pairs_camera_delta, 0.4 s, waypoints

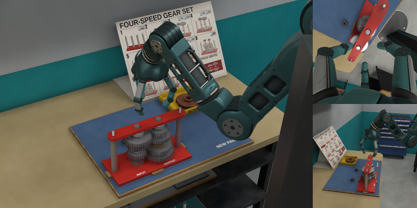R -19 -5 1307, -2 82 58, 52 50 -69, 70, tips 0 -43 152, 38 22 152, -38 22 153. Base. Camera 989, 2 -82 -58

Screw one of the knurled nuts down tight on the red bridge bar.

position x=-15 y=-3 z=+22 rotation rx=+0.0 ry=+0.4 rz=+0.3 grip=-23 thumb thumb_x=+0 thumb_y=+10 thumb_z=+0 index index_x=-9 index_y=-5 index_z=+0 middle middle_x=+9 middle_y=-5 middle_z=+0 | base forward=+0 left=+0 turn_left=+0.0
